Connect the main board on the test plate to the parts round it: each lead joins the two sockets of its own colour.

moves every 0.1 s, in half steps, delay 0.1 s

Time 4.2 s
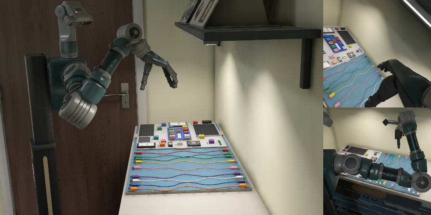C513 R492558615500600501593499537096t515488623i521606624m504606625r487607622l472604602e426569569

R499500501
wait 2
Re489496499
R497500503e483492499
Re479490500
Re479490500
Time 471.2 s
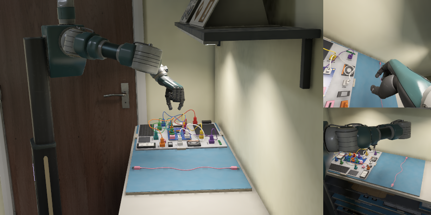C513 R508592667497598482588494453013t515527625i515567625m507544574r491540566l479539560e483533607

R466504450487534512500e502470496
R466508450487534512500e502466496
R467510451488534514500e500468497
R469514453489534515500e496480493
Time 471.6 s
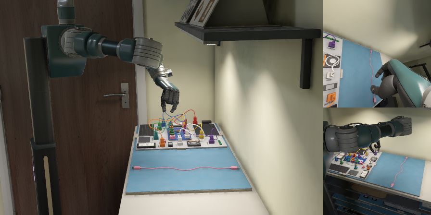C513 R501592657483595475575496434013t515527625i515567625m507544574r491540566l479539560e483527606

R467516451491534516500e492486488
R469520450491534516500e491484484
R469522450491532516500e492480485
R469526450493532517500e491484487
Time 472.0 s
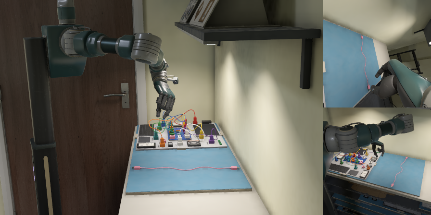C513 R494596646466591475557498418013t515527625i515567625m507544574r491540566l479539560e482523604

R470528452493534517500
R469530450495534518500
R466536450496532517500
R466540450498532518500
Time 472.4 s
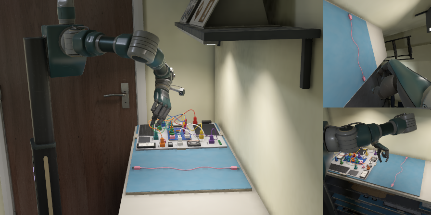C513 R487602636449584481535500406013t515527625i515567625m507544574r491540566l479539560e479522601

R467542449498532518500
R467548449499534517500
R466552447501534516500
R466556447502530517500
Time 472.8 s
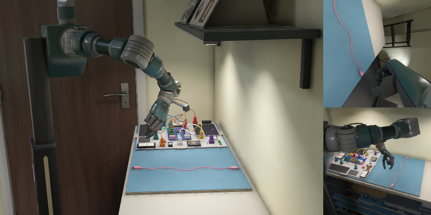C513 R480611626436576494512502401013t515527625i515567625m507544574r491540566l479539560e475526595

R466558450502526514500
R471554459501516507500
R475544466
R481532476
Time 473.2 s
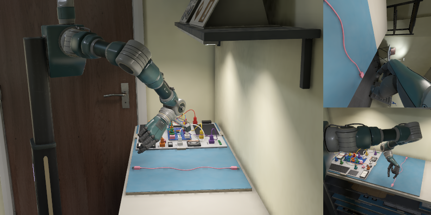C513 R474622616428569508493504400013t515527625i515567625m507544574r491540566l479539560e471530592

R484524485
R492512494
hold
hold
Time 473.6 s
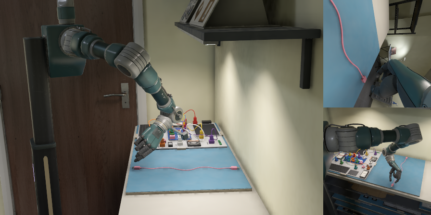C513 R471628612429569508493504400013t515527625i515567625m507544574r490540566l479539560e470532592

R499498501500500500500
hold
R499502501
R501516504497502503500
R504532504497504505500
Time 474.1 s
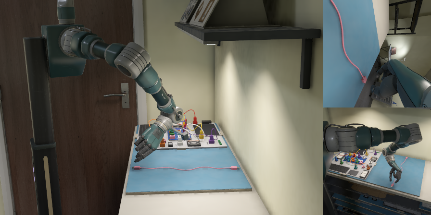C513 R471628612428569508493504400013t515527625i515567625m507544574r491540566l479539560e471532592

R504540504497506505500
R503536503496504504500
R500526503
R497516503
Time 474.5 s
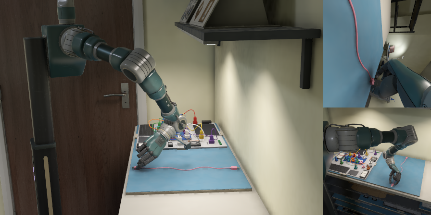C513 R472636613426567508489501401013t515527625i515567625m507544574r491540566l479539560e475537598

R496508501
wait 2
Rt501504500i500498500
Rt501506500i500496500
hold
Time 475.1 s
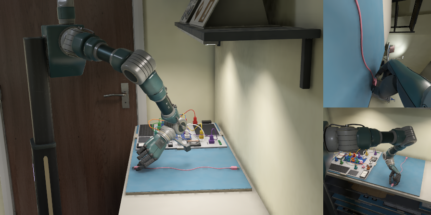C513 R472638613426567508489501401013t514527625i515567625m507544574r490540566l479539560e475539599

Rt501507499i501495500
Rt501507500i501494500
Ri501493500
Rt501505500i501492500
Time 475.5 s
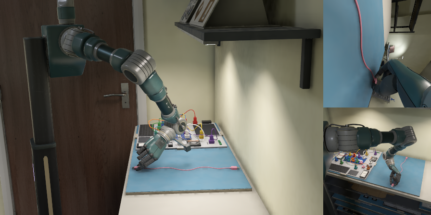C513 R472638613426567508489500401005t514534625i515565626m507544574r490540566l479539560e475539599

R497502503t501502499i501495499
Rt501507497i501491497m500500499l500500499
Rt501511496i502487495m500500497r500500497l500500497
Rt502513496i503484495l501500497
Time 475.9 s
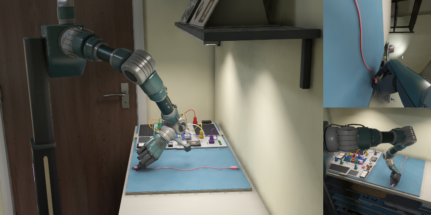C513 R472638613426567508489500401003t515536625i515564627m507544574r491540566l479539559e475539599

Rt501511497m500500497
Rm500500497r500500497l501501498
Rm500500497l500500498
Rm500500497r499500497l500500498
